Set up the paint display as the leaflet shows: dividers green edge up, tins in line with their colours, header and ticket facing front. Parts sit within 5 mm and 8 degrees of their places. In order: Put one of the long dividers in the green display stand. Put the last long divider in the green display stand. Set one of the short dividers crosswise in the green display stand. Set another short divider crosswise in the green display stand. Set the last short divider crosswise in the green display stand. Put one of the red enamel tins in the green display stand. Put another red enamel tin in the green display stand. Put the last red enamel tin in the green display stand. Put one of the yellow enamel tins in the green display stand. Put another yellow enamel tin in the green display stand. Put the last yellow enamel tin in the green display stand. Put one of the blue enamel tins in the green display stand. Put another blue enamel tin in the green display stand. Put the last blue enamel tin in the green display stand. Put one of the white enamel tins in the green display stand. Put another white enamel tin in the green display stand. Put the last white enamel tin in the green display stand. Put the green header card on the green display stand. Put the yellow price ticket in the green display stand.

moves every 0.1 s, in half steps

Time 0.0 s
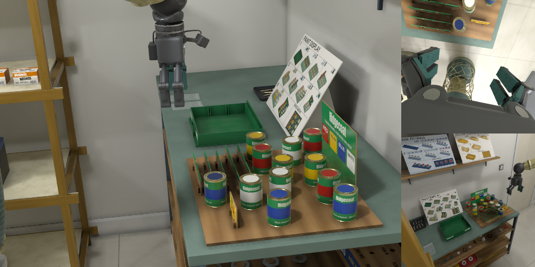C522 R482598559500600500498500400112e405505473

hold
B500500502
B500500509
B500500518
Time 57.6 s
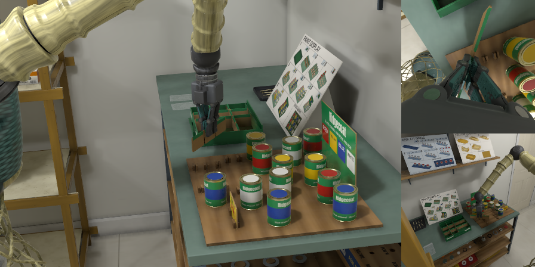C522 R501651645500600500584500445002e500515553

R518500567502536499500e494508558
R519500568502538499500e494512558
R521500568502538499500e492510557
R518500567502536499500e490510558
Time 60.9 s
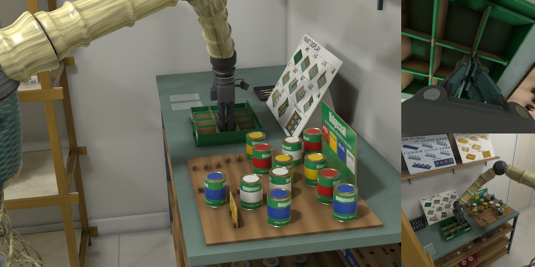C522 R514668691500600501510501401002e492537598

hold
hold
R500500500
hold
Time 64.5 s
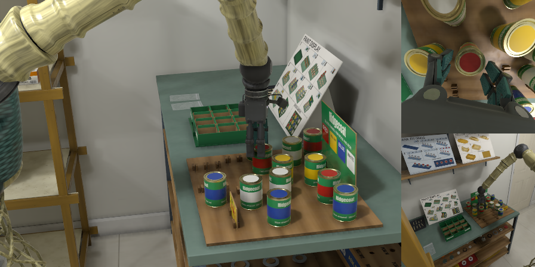C522 R534658618500600500479500402071e500513541

hold
hold
R498498501
R500500500500500500472
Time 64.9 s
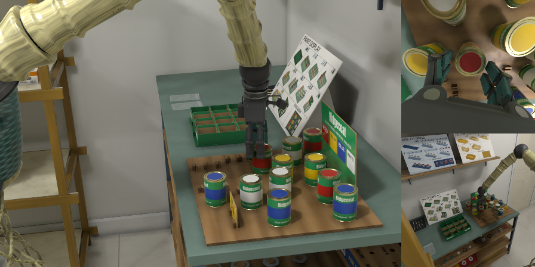C522 R534658619500600500479500402071e501513542

hold
hold
hold
hold
hold
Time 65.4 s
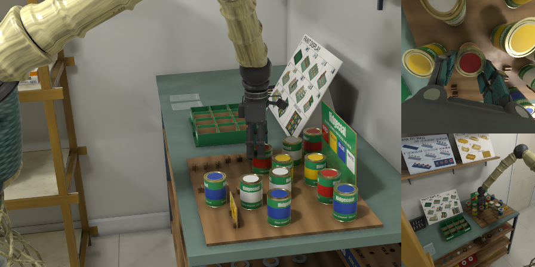C522 R534658618500600500479500402056e501513542

R498478501
R498454501
R498426501e482464471
R498406505e477458466
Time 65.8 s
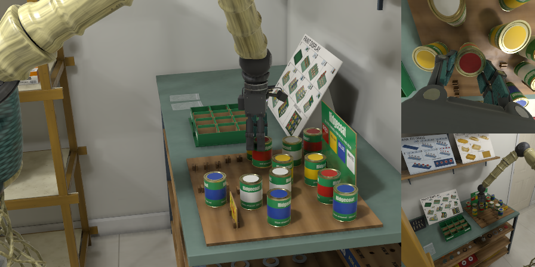C522 R534649618500600500479500402056e498509538

R498402528500492500500e478460482
R497412555500484500500e482472509
R495440584500478500500e493492541
R492466605500472500500e502508565
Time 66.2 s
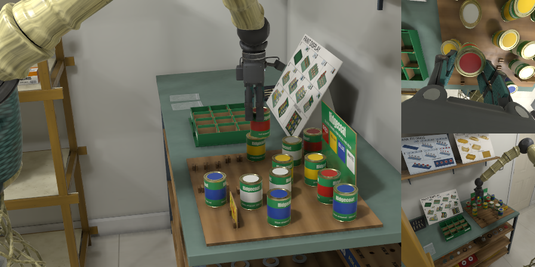C522 R533632629500600501489501401056e495503540

R491486613499468498500e508522578
R489496613499468498500
R491500613500470500500
R491498613502470499500e504534582
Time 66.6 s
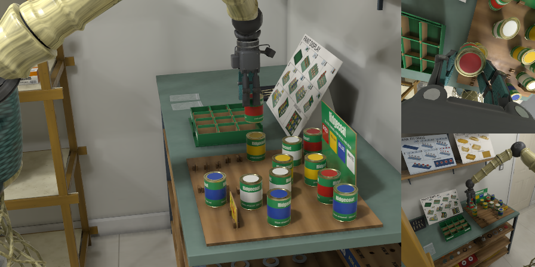C522 R531630653500600499512499401056e496508558

R489498613502468499500e502538579
R489498613502468499500e497540583
R492500614502468499500e492542586
R492498614502468499500e490544587
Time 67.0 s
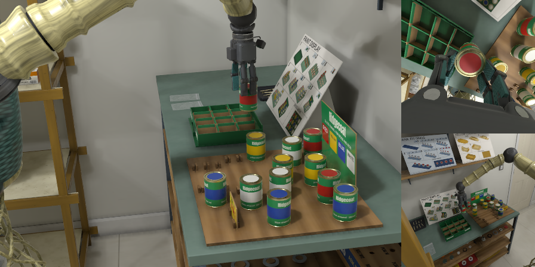C522 R529630674500600500533500406056e495517576

R489498613502468499500e486546588
R491498613501468497500e482550588
R491500613501470497500
R492500614502470499500
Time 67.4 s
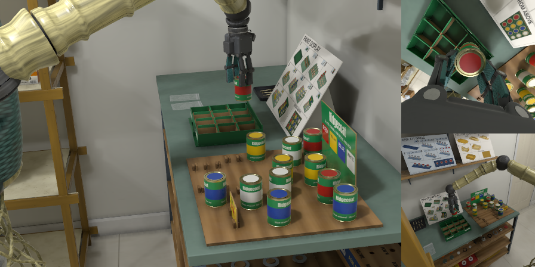C522 R526630702500600500557500417056e491529596

R489502613502468499500
R491506608501470497500
R492514595501474497500
R494522576501478497500e464574570
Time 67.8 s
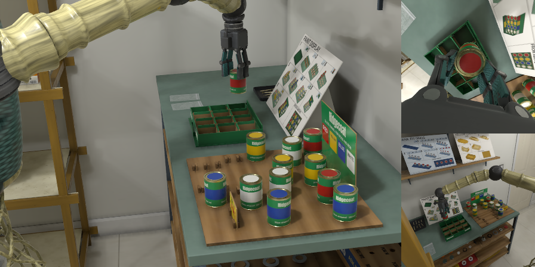C522 R524632724500600499573500432056e482543616

R497528550502486499500e474560548
R500528524502494499500e486538527
R502516508
hold
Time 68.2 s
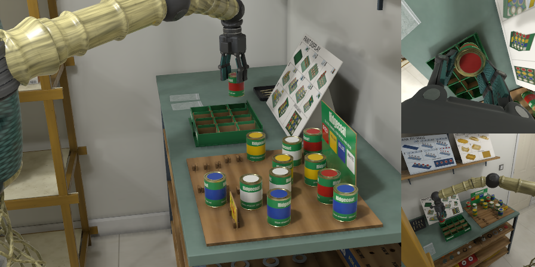C522 R524638732500600500578500437056e478553623

hold
hold
hold
R501500497
hold
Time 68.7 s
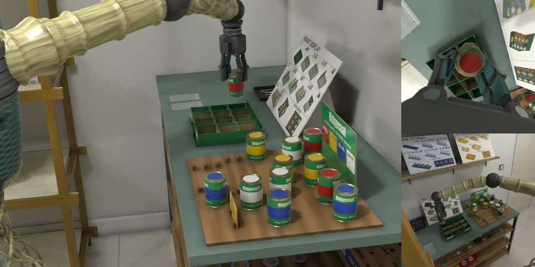C522 R524638731500600500578500437056e478553623

hold
hold
R500512500
R499528498
R497544499502498499500
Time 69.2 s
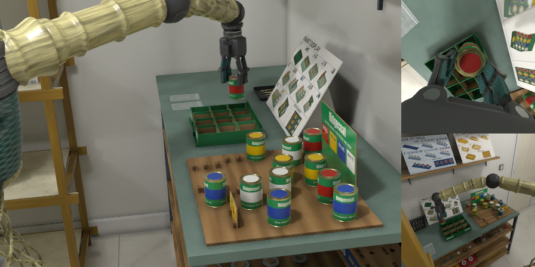C522 R524641731500600500577500437056e478555623

R500550500
R500554500500500500500
R498556501
R498550501
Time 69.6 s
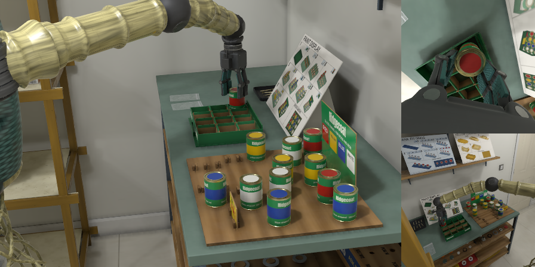C522 R524653731500600500578500437056e478562625

R499542498
R499522498
hold
hold
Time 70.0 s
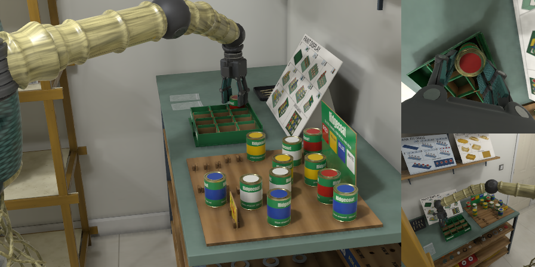C522 R524659731500600501578500437056e477565626

R498500501
hold
hold
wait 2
R500502500500500500515
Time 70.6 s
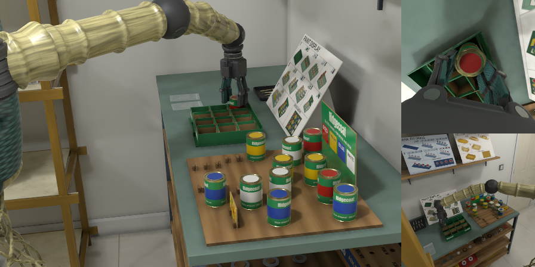C522 R524659731500600500578500437056e477565626

hold
hold
hold
hold
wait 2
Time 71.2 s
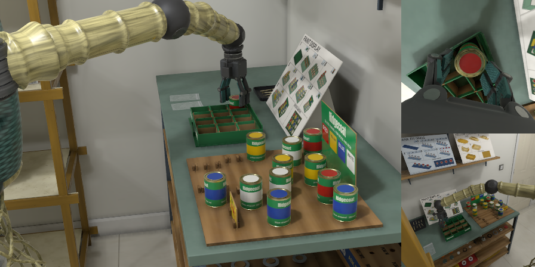C522 R524659731500600500578500437071e477565626

R498478501
R496458495500502500500e511470486
R479454474500512500500
R460468448500524500500
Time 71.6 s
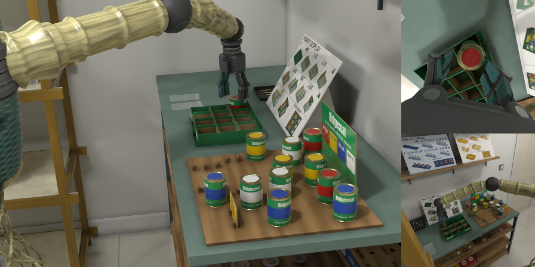C522 R522653729500600500575500434071e480558622

R451482433500532500500
R452492427501536502500
R471496430501536502500e525434442
R492496431499536503500e524452447
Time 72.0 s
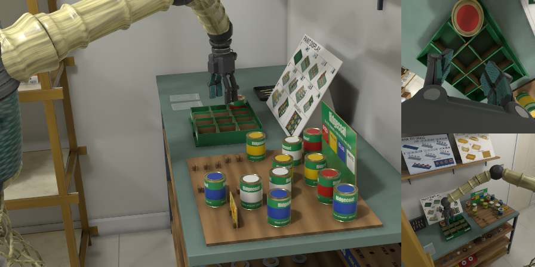C522 R513650715501600501557500418071e486540610

R510498431499536503500e521462450
R522498434499536503500e518468454
R529496435498536501500e517474457
R535496437500536500500
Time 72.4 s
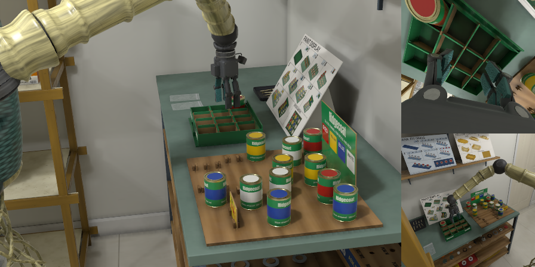C522 R517650701500600501534501406071e490532599

R543498436500536500500
R546496438500536500500
R549498439498536501500e516488459
R554496441498536501500e518492458
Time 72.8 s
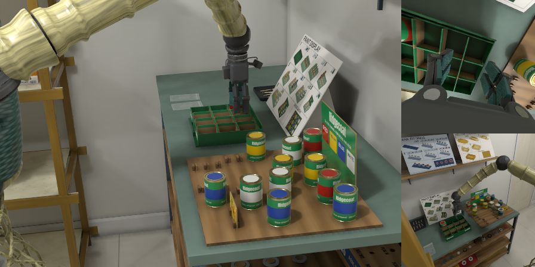C522 R527649688500600501507501400071e494528591

R558498440500534500500e517494461
R558498440500534500500e514494465
R559498441500536500500e513496463
R563494441500536500500e514498465
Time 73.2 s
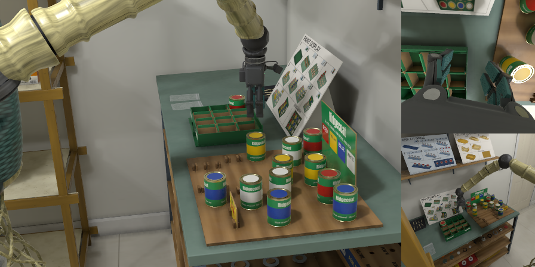C522 R538649676500600501484501401071e497527582

R567496440500536500500e513500467
R568496442500536500500e512502470
R568496442500534500500e513506472
R568496443500534500500e513508472
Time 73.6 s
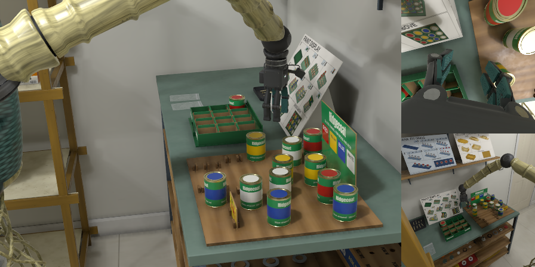C522 R552648664500600501458501409071e500527575

R569498441499536498500e513510472
R567496444499534498500e511510477
R561498447498532501500e510514480
R552496456500528500500e509512482
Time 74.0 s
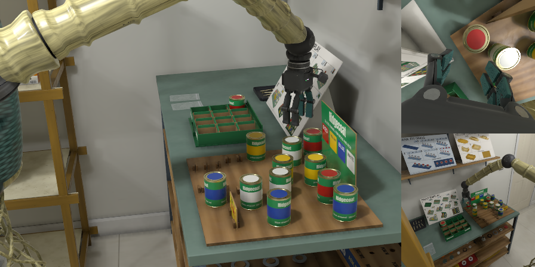C522 R569647650500600501434500425071e503530569

R539498466499520498500e507508486
R528498476499514498500
R514498487
R503500496500502500500
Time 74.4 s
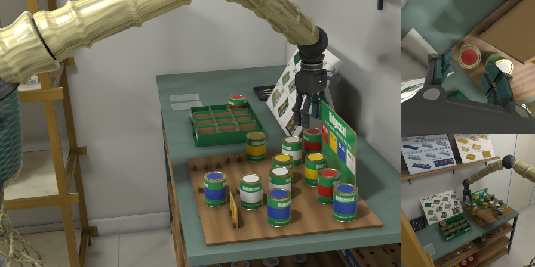C522 R576647644500600501426501433071e504531567

hold
hold
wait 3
R496498502
hold
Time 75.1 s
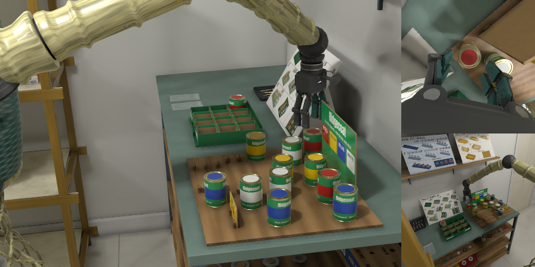C522 R575647645500600501426501433071e504531567

hold
hold
R499522503
R497544504
R497552504497500499500
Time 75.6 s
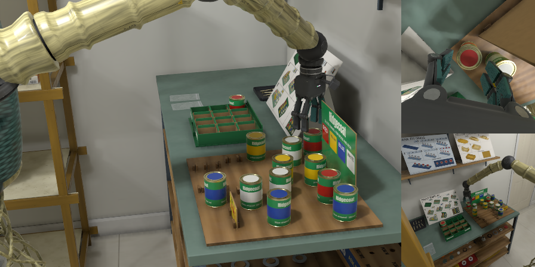C522 R575650645500600501426501433071e504534568

R500542504
R499524503
R498506501
hold
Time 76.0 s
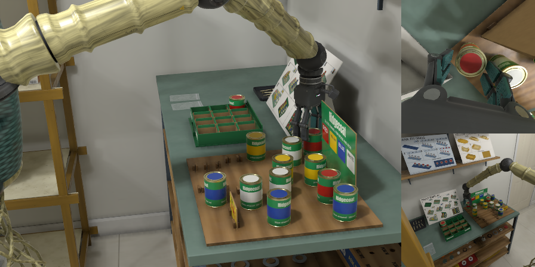C522 R575658645500600500426500433071e505537571

hold
R500500500500500500472
hold
hold
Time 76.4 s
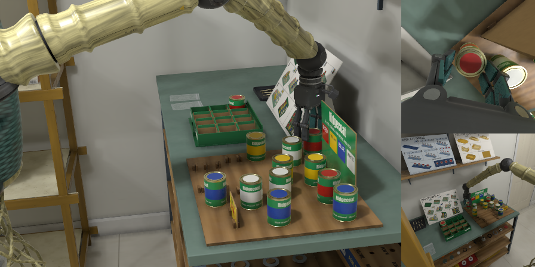C522 R575658645500600500426500433056e505537571

hold
hold
hold
R498478501
R498454501e496474486
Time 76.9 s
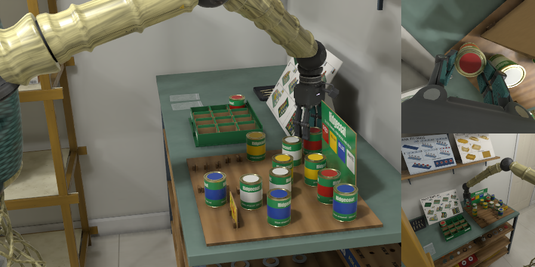C522 R575656645500600500426500433056e504536571

R497424504e491458482
R491410509500496500500e487450486
R476414529500482500500e484452499
R460434550500470500500e484464512
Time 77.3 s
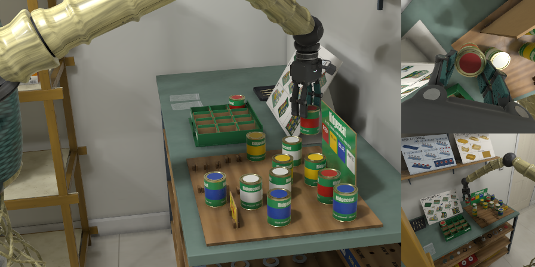C522 R572639649500600501432501427056e502527568

R450458563500464500500e484476523
R448478567498464501500e488492530
R449490566500464500500
R450498563500462500500
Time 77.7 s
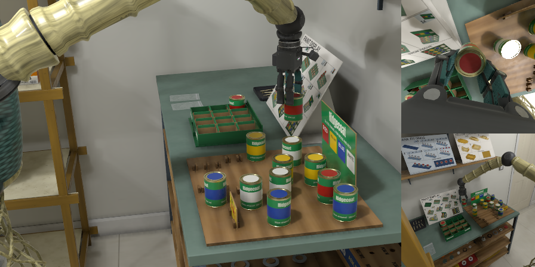C522 R561635663500600500454500411056e499524574

R448498564500462500500
R447496565500464500500
R447496565500462500500e491508533
R448498564500462500500e493512532
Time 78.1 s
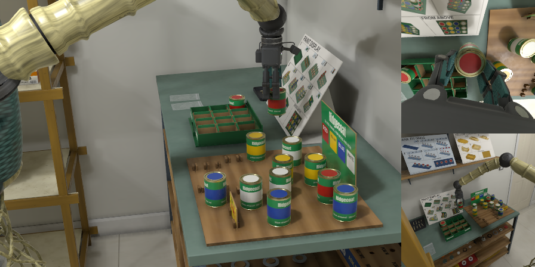C522 R550634677501600500481500402056e496524581

R450500563500464500500e490512536
R448500564500464500500
R448498564500462500500
R447496565502462499500
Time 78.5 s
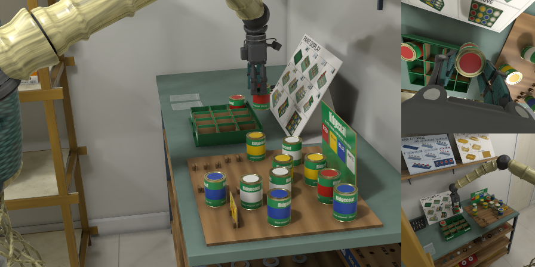C522 R539635691501600500509500400056e493527590

R448498564502464499500
R450498563500464500500e486518540
R450498563500462500500e486520540
R448498564500462500500e483520543
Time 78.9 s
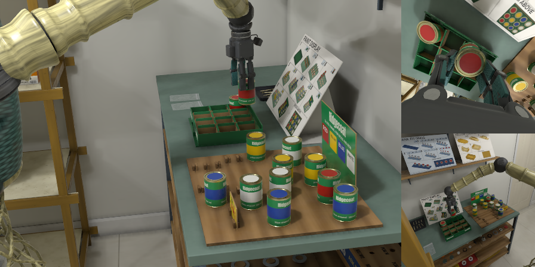C522 R528635704501600500537500407056e490530599

R446498563500462500500
R449498561500464500500
R448498564500464500500
R450502563500464500500
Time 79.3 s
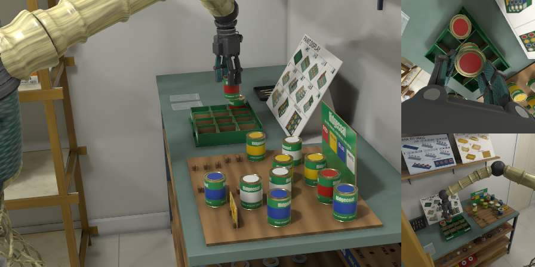C522 R518635716500600500558500418056e485534609

R451504561502464499500e479526541
R454504557502466499500e482530537
R465508543500474500500e482526533
R476514529500484500500
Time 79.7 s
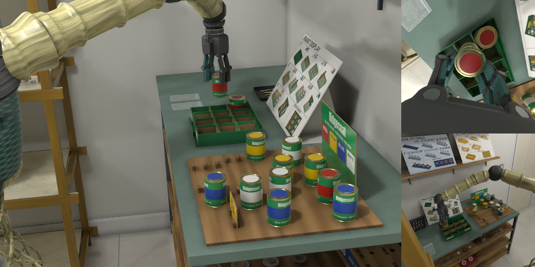C522 R509636728501600500576499435056e480540617

R487508515502492499500
hold
hold
hold
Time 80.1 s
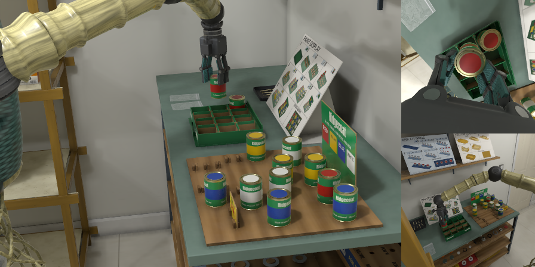C522 R507638729501600501578500437056e479541619

hold
hold
R500514500
R499530498501502502500
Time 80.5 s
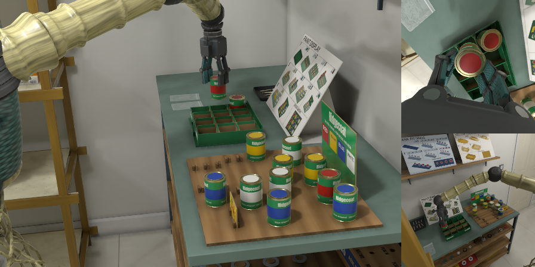C522 R507639730501600500578500437056e479542619

R497546499
R500550500
R498556501
R500556500
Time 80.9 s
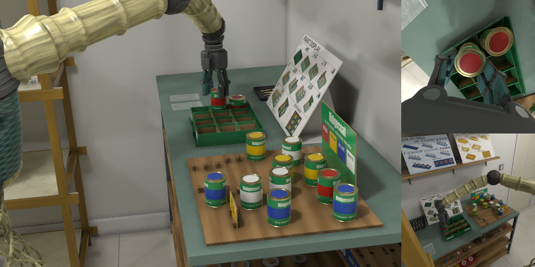C522 R507651730500600501577500437056e479548621

R499550498e503534507
R497542499e504530503
R500522500
hold
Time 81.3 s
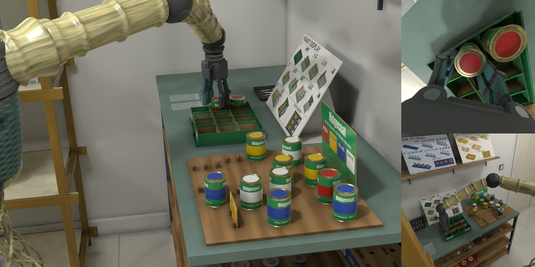C522 R507659729500600501577501436056e480554622

hold
R498502501499500498515
hold
hold
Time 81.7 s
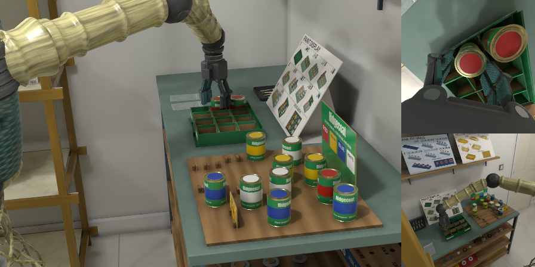C522 R507659729501600500577500436071e479554622

hold
hold
hold
R500478500
R501454497
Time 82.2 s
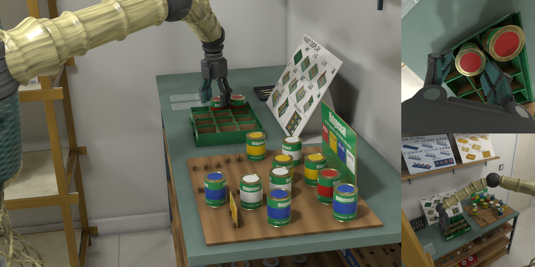C522 R507656730501600501577500436071e479553622

R507430481
R513424463500504500500
R527436434501508502500e535436435
R534460409499510503500e545444417
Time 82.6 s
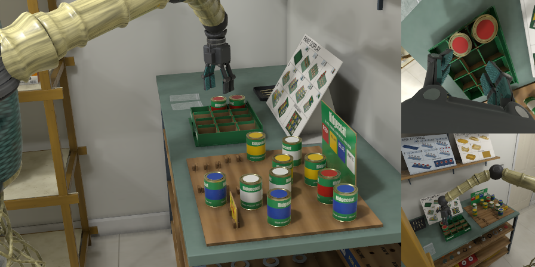C522 R511642719501600501575500434071e483540613

R542482396499512503500e544450411
R541492394500512500500e541458414
R540498393498512501500e539464413
R540500393498512501500e533468416
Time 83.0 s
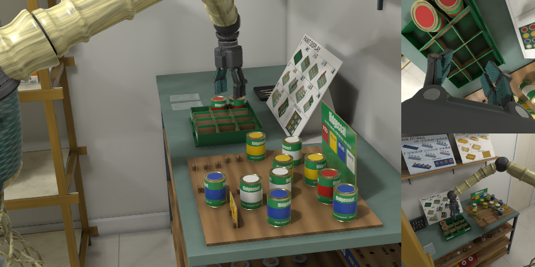C522 R520641697501600501569500427071e492530595

R543500394498512501500e529470416
R541500394498512501500e526476415
R540498393498512501500e523476414
R539500395500512500500e520478415
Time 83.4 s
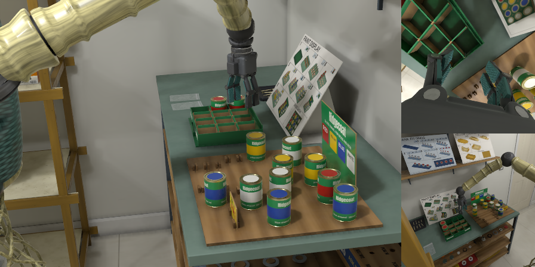C522 R529641674501600501562500422071e498524576

R539500395500512500500e518480416
R540498397498512501500e516486417
R541500394498512501500
R539500395498512501500
